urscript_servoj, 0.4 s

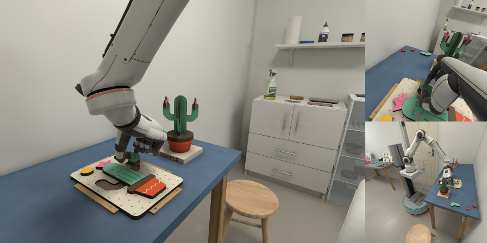R joints -24 37 106 -82 57 146, 688 94 40, 39 3 -92, 20 -98 5, 9, tips 24 44 155, 25 84 157, 9 64 89, -14 60 80, -31 59 73. Torso joints 516. Base. Camera 178 367 319, 70 -66 -28, -68 -73 2
servoj([-0.4122, 0.6379, 1.8424, -1.4254, 0.9886, 2.5416])
rq_move(239)
set_thumb([0.024, 0.044, 0.155])
set_index([0.025, 0.084, 0.157])
set_middle([0.009, 0.064, 0.089])
set_ring([-0.014, 0.060, 0.080])
set_little([-0.031, 0.059, 0.073])
set_torso([0.516])
set_base([0.000, 0.000, 0.0000])

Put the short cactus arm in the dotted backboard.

servoj([-0.4086, 0.6657, 1.8342, -1.4433, 0.9723, 2.5656])
rq_move(255)
set_thumb([0.024, 0.054, 0.151])
set_index([0.027, 0.074, 0.151])
set_ring([-0.015, 0.061, 0.079])
set_little([-0.030, 0.059, 0.073])
